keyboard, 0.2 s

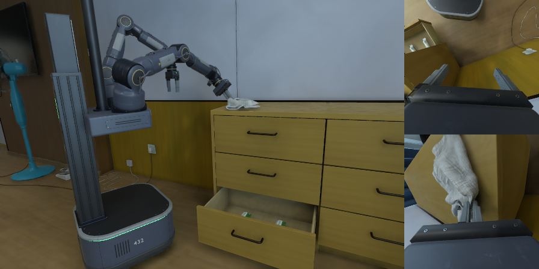R 173 141 1463, 53 77 -36, -63 64 44, 5. L -195 70 1576, 0 100 0, -56 0 83, 110. Camera 921, -1 24 97, 100 5 0

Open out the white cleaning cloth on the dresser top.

R> a7 f7 w5 x5
